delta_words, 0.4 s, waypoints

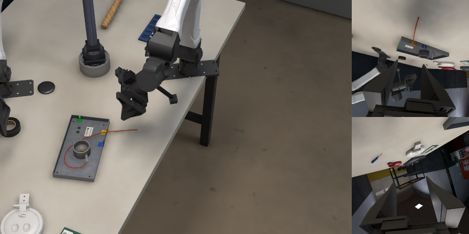R -461 1227 984, 25 41 -88, 97 -14 21, 75. L -112 1258 1113, -74 67 -8, 10 0 -99, 60. Camera 1358, 2 76 65, 100 -3 0

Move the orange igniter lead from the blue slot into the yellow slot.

L down 1 away 2 tipaway 0 close 1
